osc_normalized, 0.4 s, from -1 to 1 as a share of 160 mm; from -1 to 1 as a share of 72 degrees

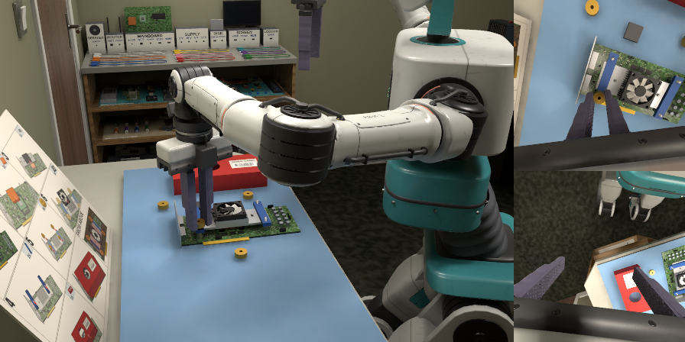R 339 -155 1126, 0 0 -100, 0 100 0, 128. L 462 271 906, 0 0 -100, -58 -82 0, 20. Base. Camera 137 1061 1393, 24 -88 -41, -97 -26 0

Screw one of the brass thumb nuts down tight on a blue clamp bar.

[0.000, 0.000, 0.000, 0.000, 0.000, 0.000, -1.00, -0.003, -0.003, -0.001, 0.000, 0.000, -0.675, 0.81, 0.000, 0.000, 0.000]
